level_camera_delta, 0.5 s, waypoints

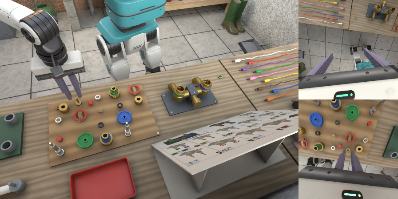R -233 512 357, 0 100 0, -95 0 -31, 22. L 321 251 745, 0 100 0, -82 0 -57, 128. Base. Camera 1429, 5 83 56, 100 -6 0

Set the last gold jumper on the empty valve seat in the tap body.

R501526500 L500500500
